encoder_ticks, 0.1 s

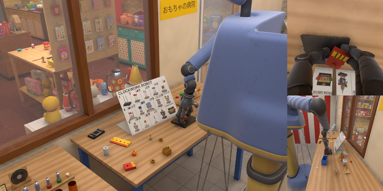R joints 81 56 -121 127 -56 -34 68, 513 -293 40, 15 1 -99, 7 100 2, 32, tips 0 -28 177, 15 26 178, -15 27 178. Torso joints 872. Base. Camera -388 1111 1000, 60 -68 -42, -76 -65 -5
2973,2680,674,3496,1407,1661,2821,32,0,-28,177,15,26,178,-15,27,178,872,0,0,2048

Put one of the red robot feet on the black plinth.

2974,2679,674,3496,1405,1659,2823,35,0,-27,177,15,31,179,-15,27,178,872,0,0,2048
